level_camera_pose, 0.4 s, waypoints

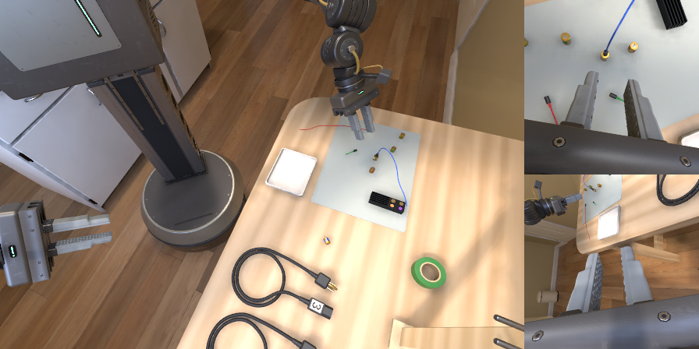R -293 402 142, 83 44 34, -7 69 -72, 20. L 222 557 440, 36 80 -48, -81 0 -59, 28. Camera 636, -7 86 50, 100 8 0
R427601286583544534493569428020 L555639360536580452419500441028

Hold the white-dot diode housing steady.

R433604286583547529473580447020 L557644357536580452420500441028
